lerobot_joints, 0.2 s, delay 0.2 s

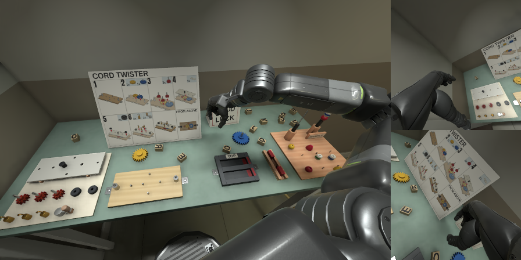R joints 104 79 -97 130 -109 64 -135, 407 -282 152, 0 2 -100, 98 19 1, 23, tips 15 20 125, 15 73 125, 6 44 74, -10 40 66, -22 39 59. L joints -3 136 39 87 124 -80 25, 407 313 497, 0 0 -100, -100 0 0, 96, tips 15 12 123, 21 -106 124, 4 -106 125, -13 -107 122, -28 -104 102. Torso joints 306. Base. Head -26 45. Camera 79 -35 525, 62 -30 -73, -43 -90 1
{"right_j1.pos": 104.4, "right_j2.pos": 79.0, "right_j3.pos": -96.7, "right_j4.pos": 129.6, "right_j5.pos": -109.2, "right_j6.pos": 64.3, "right_j7.pos": -134.6, "right_grip.pos": 24, "right_thumb_x.pos": 15.3, "right_thumb_y.pos": 20.3, "right_thumb_z.pos": 124.6, "right_index_x.pos": 15.3, "right_index_y.pos": 73.4, "right_index_z.pos": 125.4, "right_middle_x.pos": 6.2, "right_middle_y.pos": 43.6, "right_middle_z.pos": 74.4, "right_ring_x.pos": -10.0, "right_ring_y.pos": 40.2, "right_ring_z.pos": 66.4, "right_little_x.pos": -21.7, "right_little_y.pos": 38.9, "right_little_z.pos": 59.2, "left_j1.pos": -3.2, "left_j2.pos": 136.3, "left_j3.pos": 38.9, "left_j4.pos": 87.1, "left_j5.pos": 123.8, "left_j6.pos": -80.1, "left_j7.pos": 25.2, "left_grip.pos": 100, "left_thumb_x.pos": 15.0, "left_thumb_y.pos": 12.0, "left_thumb_z.pos": 123.1, "left_index_x.pos": 21.1, "left_index_y.pos": -105.7, "left_index_z.pos": 124.2, "left_middle_x.pos": 4.0, "left_middle_y.pos": -106.2, "left_middle_z.pos": 125.3, "left_ring_x.pos": -12.5, "left_ring_y.pos": -106.9, "left_ring_z.pos": 121.5, "left_little_x.pos": -28.1, "left_little_y.pos": -104.4, "left_little_z.pos": 102.2, "t1.pos": 306.4, "forward.pos": 0.0, "left.pos": 0.0, "turn_left.pos": 0.0, "pan.pos": -25.5, "tilt.pos": 44.9}

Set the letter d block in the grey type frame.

{"right_j1.pos": 101.8, "right_j2.pos": 80.7, "right_j3.pos": -96.0, "right_j4.pos": 127.7, "right_j5.pos": -122.3, "right_j6.pos": 77.5, "right_j7.pos": -106.7, "right_grip.pos": 24, "right_thumb_x.pos": 15.2, "right_thumb_y.pos": 20.1, "right_thumb_z.pos": 124.5, "right_index_x.pos": 15.2, "right_index_y.pos": 73.6, "right_index_z.pos": 125.4, "right_middle_x.pos": 6.8, "right_middle_y.pos": 43.7, "right_middle_z.pos": 74.6, "right_ring_x.pos": -10.0, "right_ring_y.pos": 40.1, "right_ring_z.pos": 66.7, "right_little_x.pos": -21.4, "right_little_y.pos": 38.9, "right_little_z.pos": 59.1, "left_j1.pos": -3.2, "left_j2.pos": 136.3, "left_j3.pos": 38.9, "left_j4.pos": 87.1, "left_j5.pos": 123.8, "left_j6.pos": -80.1, "left_j7.pos": 25.2, "left_grip.pos": 100, "left_thumb_x.pos": 15.0, "left_thumb_y.pos": 12.0, "left_thumb_z.pos": 123.1, "left_index_x.pos": 21.1, "left_index_y.pos": -105.7, "left_index_z.pos": 124.2, "left_middle_x.pos": 4.0, "left_middle_y.pos": -106.2, "left_middle_z.pos": 125.3, "left_ring_x.pos": -12.6, "left_ring_y.pos": -106.9, "left_ring_z.pos": 121.5, "left_little_x.pos": -28.2, "left_little_y.pos": -104.4, "left_little_z.pos": 102.2, "t1.pos": 306.4, "forward.pos": -0.1, "left.pos": -0.1, "turn_left.pos": 0.0, "pan.pos": -25.5, "tilt.pos": 44.9}
